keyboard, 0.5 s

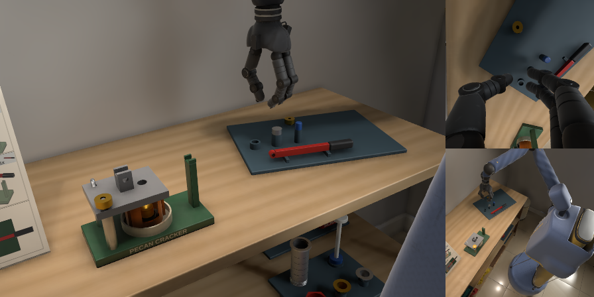R 94 356 953, 0 100 -1, 71 -1 -70, 27, tips 0 -25 176, 15 24 178, -15 24 178. Camera 481, -2 46 89, 100 4 0

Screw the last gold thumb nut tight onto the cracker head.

> d59 f44 w79 e1
